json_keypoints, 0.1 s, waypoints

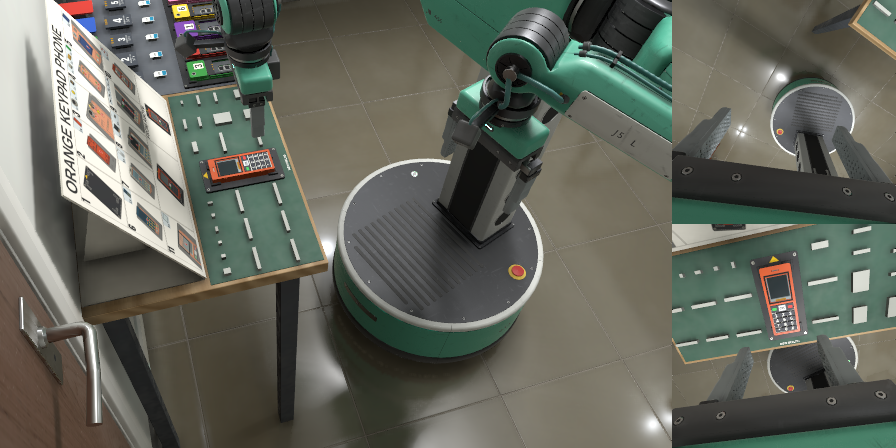R 529 -95 142, -1 -1 -100, -35 -94 1, 70. L 398 269 252, 0 0 -100, 0 -100 0, 110. Base. Camera 928 568 893, -40 -43 -81, -79 61 7
{"right": {"points": [530.6, -94.2, 261.7, 544.8, -52.9, 141.3, 513.7, -136.8, 142.1]}, "left": {"points": [398.4, 269.5, 371.9, 398.2, 204.4, 251.9, 398.2, 334.4, 251.8]}, "base": [0.0, 0.0, 0.000]}

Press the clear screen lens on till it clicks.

{"right": {"points": [529.3, -93.8, 261.2, 544.4, -52.3, 141.0, 513.3, -136.3, 141.4]}, "left": {"points": [398.1, 269.3, 371.7, 398.0, 204.3, 251.7, 398.0, 334.3, 251.7]}, "base": [-0.4, -0.1, 0.000]}
